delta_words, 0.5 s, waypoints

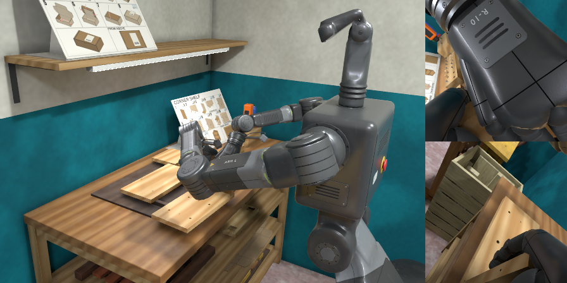R 76 594 1233, -3 100 2, -55 0 -84, 35, tips 16 21 125, 21 72 125, 4 71 125, -12 72 121, -28 74 109. L 7 592 1290, 0 100 2, -54 2 -84, 35, tips 15 -21 124, 21 -71 126, 4 -72 125, -13 -72 121, -28 -74 109. Base. Camera 689, 1 34 94, 100 -3 0

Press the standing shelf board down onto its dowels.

R right 6 down 23 away 2 tipnear 1 tipright 2 open 1t500500500i500500500m500500500l501500500 L left 1 down 25 near 6 tipnear 1 open 1t500500501i500499500m500500500r500500500l500500500 B500500500
